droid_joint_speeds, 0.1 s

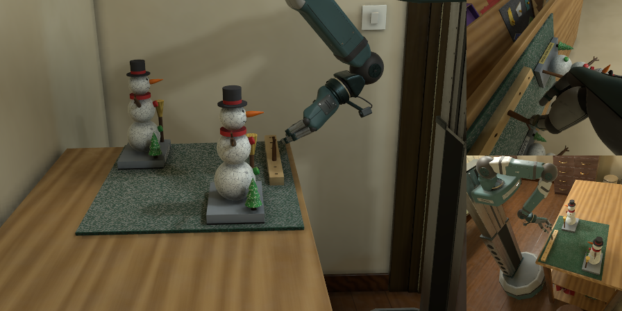R joints -18 92 130 -99 -70, 365 74 95, 71 -36 -61, 39 92 -9, 11, tips 15 28 124, 15 66 125, 6 44 74. Torso joints 941. Base. Camera 467 1360 517, 2 -94 -34, -100 -1 -3

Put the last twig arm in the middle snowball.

[0.03, 0.12, -0.09, -0.15, 0.01, 0.88, 0.000, 0.000, 0.000, 0.000, 0.000, 0.000, 0.000, 0.000, 0.000, -0.001, 0.000, 0.000, 0.00]
